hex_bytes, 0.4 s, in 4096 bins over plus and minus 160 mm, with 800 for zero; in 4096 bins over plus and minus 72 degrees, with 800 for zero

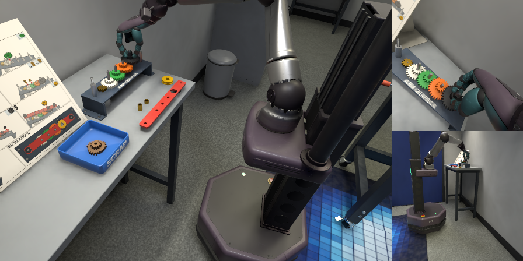R -178 426 810, -3 100 -3, -98 -2 21, 13, tips 15 32 124, 24 59 125, 6 59 125, -11 43 56, -22 42 51. Base. Camera 1357, 7 68 73, 99 -10 0

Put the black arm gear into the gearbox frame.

8017FB80A800800800FFF800800800800800800800800800800800800800800800800800800
